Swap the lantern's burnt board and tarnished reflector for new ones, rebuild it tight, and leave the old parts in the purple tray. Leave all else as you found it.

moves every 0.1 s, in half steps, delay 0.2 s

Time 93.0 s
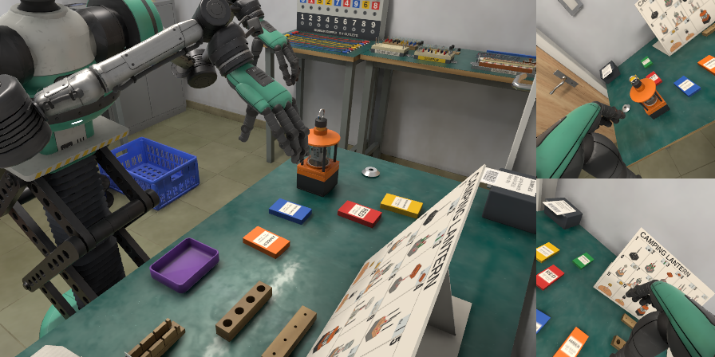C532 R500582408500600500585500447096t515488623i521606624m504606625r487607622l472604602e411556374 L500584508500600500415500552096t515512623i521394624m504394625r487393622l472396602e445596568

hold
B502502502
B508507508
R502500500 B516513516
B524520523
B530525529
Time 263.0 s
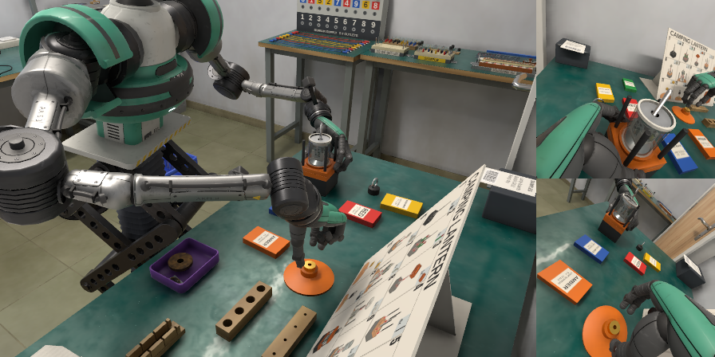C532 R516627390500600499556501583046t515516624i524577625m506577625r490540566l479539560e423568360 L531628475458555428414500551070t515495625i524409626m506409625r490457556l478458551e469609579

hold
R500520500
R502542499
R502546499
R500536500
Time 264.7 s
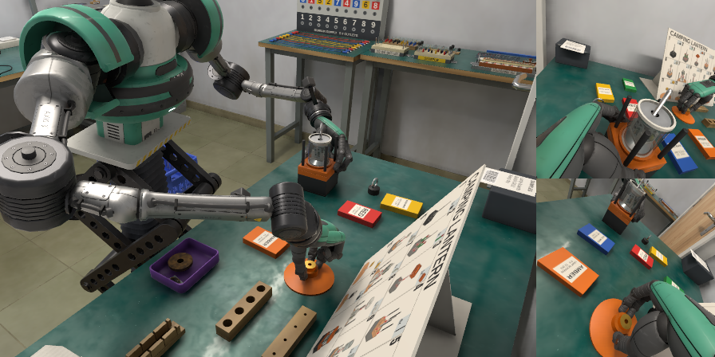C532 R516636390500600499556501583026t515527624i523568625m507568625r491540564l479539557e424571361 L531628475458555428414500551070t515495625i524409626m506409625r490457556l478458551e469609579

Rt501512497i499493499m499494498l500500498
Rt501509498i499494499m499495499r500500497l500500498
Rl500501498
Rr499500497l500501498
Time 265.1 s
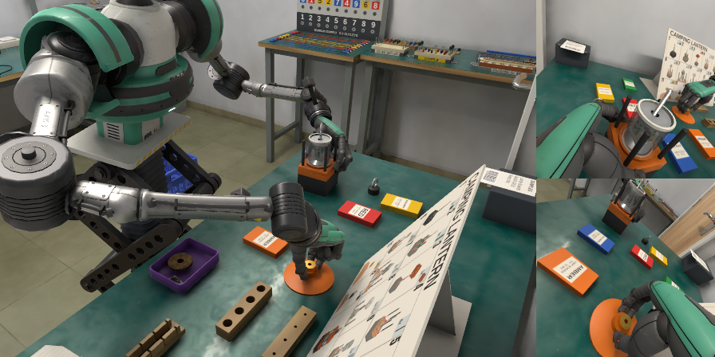C532 R516636390500600499556501583025t515527624i523568625m506567625r491540561l479539555e424571361 L531628475458555428414500551070t515495625i524409626m506409625r490457556l478458551e469609579

R500496500l500501498
R500482500500502500500
R501462504r500501499l500501498
R504444526500500500500
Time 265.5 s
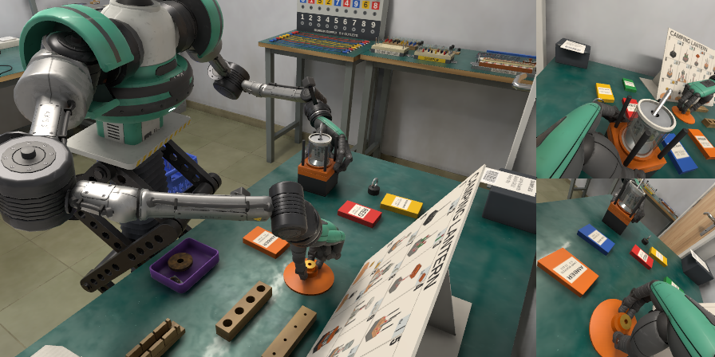C532 R516636390500600499557501582026t515527624i523568625m506567625r490540558l479540552e424571361 L531628475458555428414500551070t515495625i524410626m506409625r490457556l478458551e469609579

R508432551500498500500t501511497r500501499l500501499e511478497
R510432568t501513497i500493498m500495498r500501499e519478498
R512436577500498500500t501514496i499492498m500494497r500501499
R513438581t501515496i499491498m500493497r500502499
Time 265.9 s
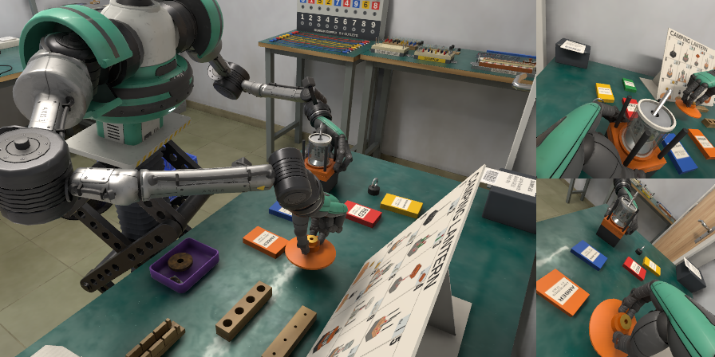C532 R518624397500600499557501583025t515527624i523568625m506567625r490541557l478541551e425568360 L531628475458555428414500550070t515495625i524409626m506409625r490457556l478458551e469609579

R513438581500498500500t501516496i499491498
R511438581500498500500m500493498
R511438581502498500500
R511438581502498500500
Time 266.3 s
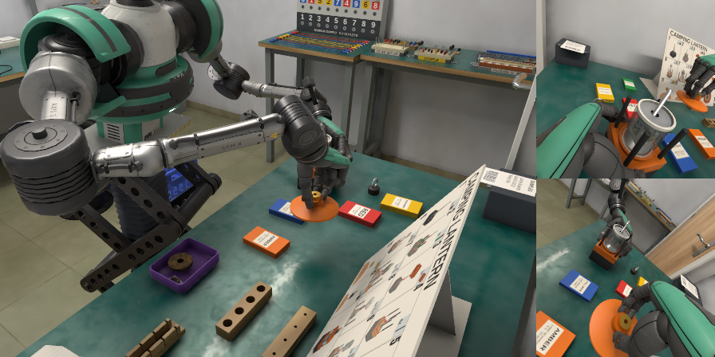C532 R521609416500600499555501583025t515527624i524567625m506567625r490543556l478542551e433565362 L531628475458555428414500551070t515495625i524409626m506409625r490457556l478458551e469609579

R513438581e551478519
R511438581500498500500
R511440583
R512448585500498498500
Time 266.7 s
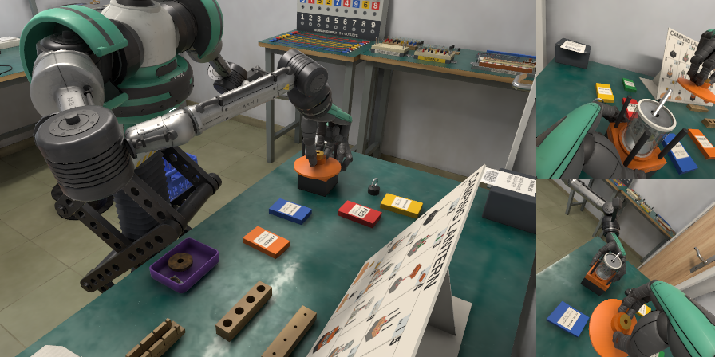C532 R524596434500600499554501584025t515527624i524567625m506567625r490543556l478542551e444561366 L531628475458555428414500551070t515495625i524410626m506409625r490457556l478458551e469609579

R515458590500496498500
R516472596e563480546
R515484598e560482549
R513496592500498500500e554488550
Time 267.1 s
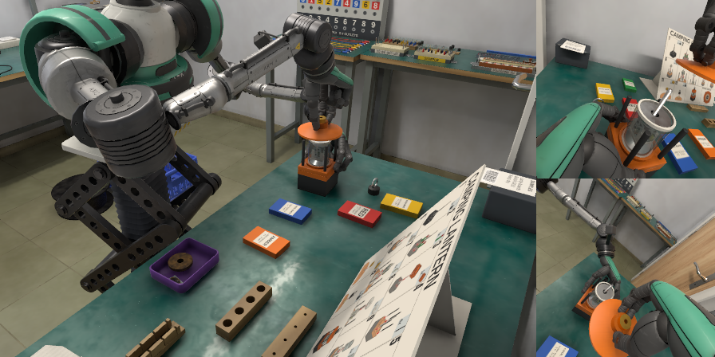C532 R527587453500600499553501585025t515527624i524567625m506567625r490543556l478542551e458557374 L531628475458555428414500551070t515495625i524410626m506409625r490457556l478458551e469609579

R509508580
R508522551
R504530526
R501520506
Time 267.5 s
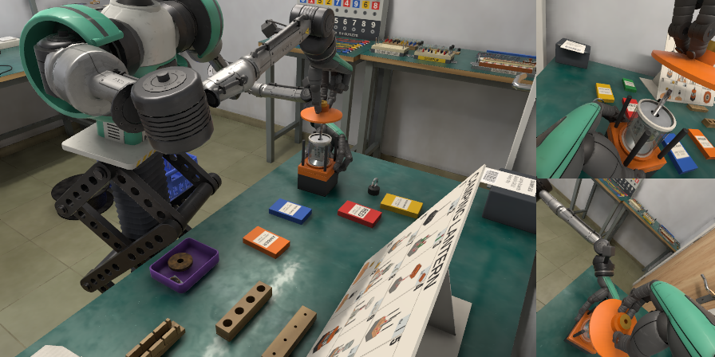C532 R529589470500600499552501586025t515527624i524567625m506567625r490543556l478542551e467556384 L531628475458555428414500551070t515495625i524409626m506409625r490457556l478458551e469609579

R498508500
hold
hold
R500506500502500499500
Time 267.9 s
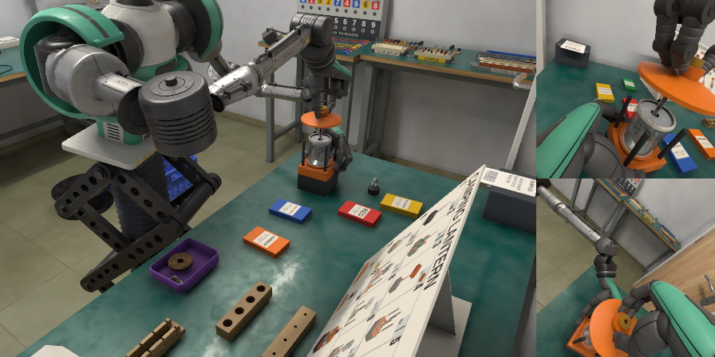C532 R529591471500600499552501585025t515527624i524567625m506567625r490543556l478542551e467558384 L531628475458555428414500551070t515495625i524409626m506409625r490457556l478458551e469609579

R500514498
R500516498
R500516500
R500520500
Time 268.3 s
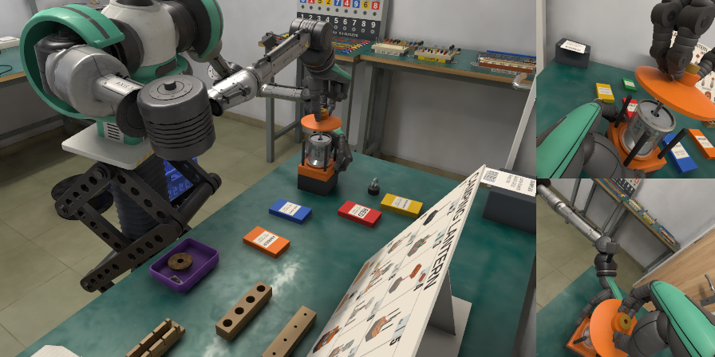C532 R529594470501600500552499585025t515527624i524567625m506567625r490543556l478542551e467559384 L531628475458555428414500551070t515495625i524410626m506409625r490457556l478458551e469609579

R498524500
R498526500
R500526500
R500522500
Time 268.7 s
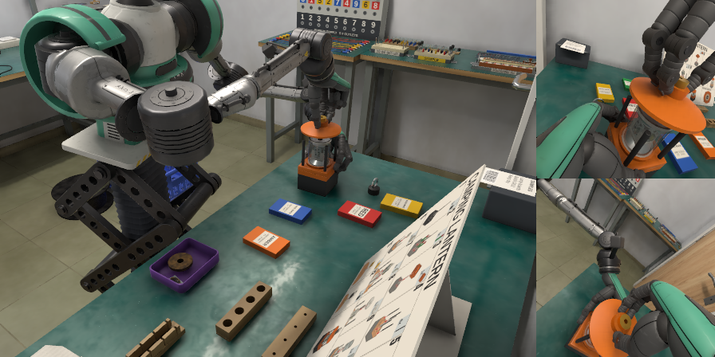C532 R529598470501600500552499585025t515527624i524567625m506567625r490543556l478542551e466561383 L531628475458555428414500551070t515495625i524410626m506409625r490457556l478458551e469609579

R500516500t501512497i499493498m500494498
R500508500t500504499i500498499m500498499
Rt500499500i500501500m500501500
Rt500499500i500501500m500501500
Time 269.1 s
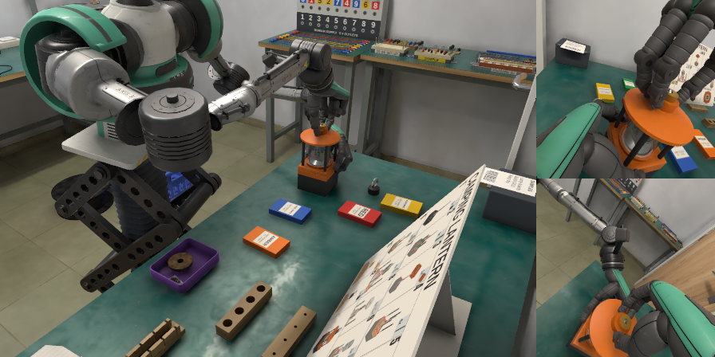C532 R529603470501600500552500586026t515527624i524568625m506567625r490543556l478542551e466563383 L531628475458555428414500551070t515495625i524409626m506409625r490457556l478458551e469609579

Rt500499500i500502500m500502500
Rt500498500i500502500m500502500
Rt500494500i500505500m500505500r500499501l500499501
Rt500493500i500506500m500507500r500499502
Rr500498506l501498505
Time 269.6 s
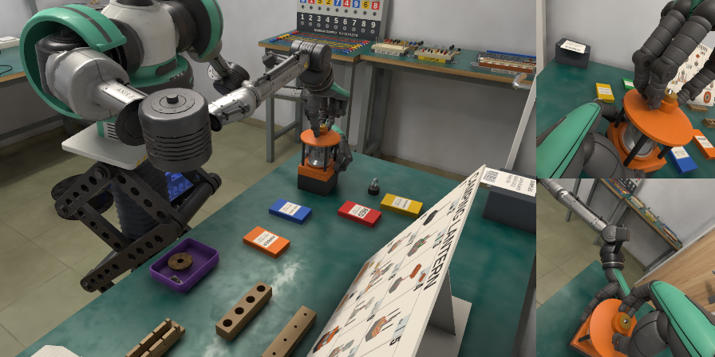C532 R529603470501600500552499585033t515523624i524571625m506571625r490543556l478541551e466563383 L531628475458555428414500551070t515495625i524410626m506409625r490457556l478458551e469609579

Rt500497500r500499504l501499504
hold
Rr500500502l500500502
hold
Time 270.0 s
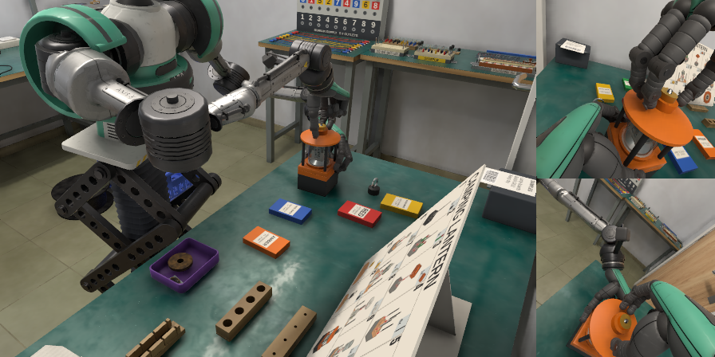C532 R529603470501600500552499585044t515518624i524576625m506576625r490541562l478540556e466563383 L531628475458555428414500551070t515495625i524409626m506409625r490457556l478458551e469609579

Rr500500502l500500502
Rr500500502l500500502
R500496500r500500502
R500476500r500500502
R502456500t500503500i500498500m500497500r500499502l501500501e504474501
R517444496i500499500m500499500
R537450490t501508499i499496500m500496499r500500499l501500499
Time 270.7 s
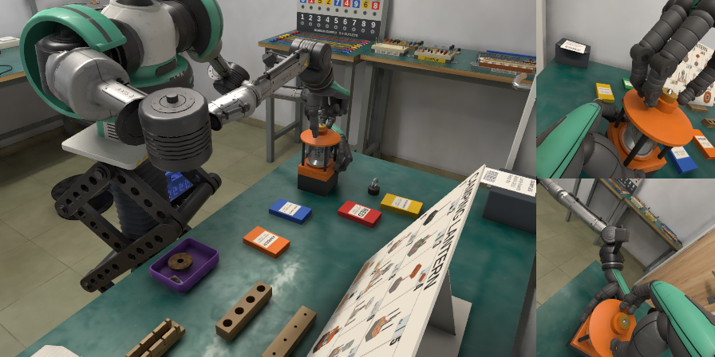C532 R530599470501600500552499585044t515518624i524576625m506576625r490541565l478540559e466561383 L531628475458555428414500551070t515495625i524410626m506409625r490457556l478458551e469609579

R559484487500502500500t500501500i500499500m500499500r499500500l500500501
R572524484500504500500t500506499i500496499m500496499r500500499l500500499
R568558483500504500500t500498501i501500500m500500501r500500501l500500501
R560574484500504500500i500500501
